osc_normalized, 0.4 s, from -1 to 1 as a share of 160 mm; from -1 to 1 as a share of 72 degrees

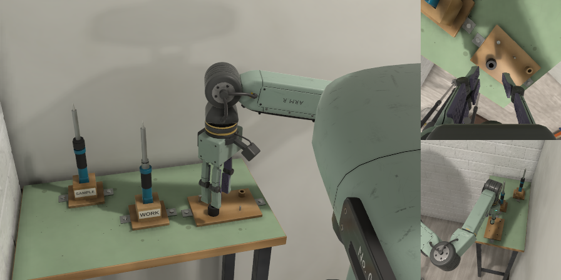R 600 255 76, -1 0 -100, 80 -59 0, 42. Base. Camera -206 294 692, 85 -2 -52, -1 -100 2

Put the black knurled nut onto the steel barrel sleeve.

[0.039, 0.049, -0.175, 0.000, 0.000, 0.000, 0.29, 0.000, 0.000, 0.000]
